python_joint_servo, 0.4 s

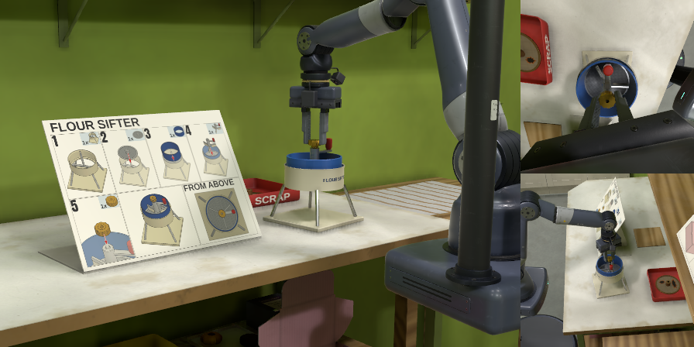R joints -12 28 77 0 75 68, 513 98 195, 0 -1 -100, -83 -56 0, 28. Torso joints 494. Base. Camera -968 1071 408, 86 -48 -16, -49 -87 1
arm.servo_j([-0.215, 0.492, 1.337, -0.006, 1.314, 1.189])
arm.gripper.move(0.028)
torso.move(0.494)
base.move(0.000, 0.000, 0.000)

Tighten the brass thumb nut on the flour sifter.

arm.servo_j([-0.215, 0.492, 1.335, -0.007, 1.316, 1.180])
arm.gripper.move(0.040)
